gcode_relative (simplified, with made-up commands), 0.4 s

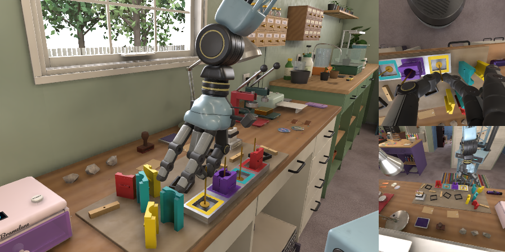R 526 187 120, -4 11 -99, -34 93 11, 0, tips 0 -13 176, 30 108 170, 0 9 178, -30 107 171. Camera 32 463 415, 86 -40 -32, -42 -91 1

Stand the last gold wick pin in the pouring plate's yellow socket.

G91 G1 X-2.0 Y-0.3 Z-3.8 A0.0 B0.0 C0.0 S0.2
